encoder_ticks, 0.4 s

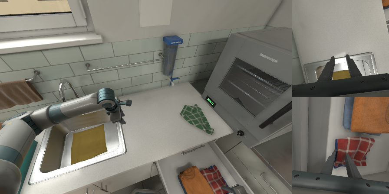R joints -7 61 -63 75 -5 -4 -27, 250 -537 661, 32 12 -94, 88 32 35, 35. L joints 53 42 -66 125 54 -94 -2, 529 168 1071, 25 -9 -97, -94 -27 -21, 40. Torso joints 941. Base. Head 3 45. Camera 134 3 1668, 71 4 -71, 5 -100 0
1974,2744,1328,2902,1993,2003,1743,35,2649,2526,1292,3473,2658,984,2028,40,941,0,0,2048,2083,2559

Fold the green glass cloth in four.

2196,2839,1030,3036,2148,1898,1725,39,2649,2527,1292,3475,2657,984,2029,40,941,0,0,2048,2083,2559
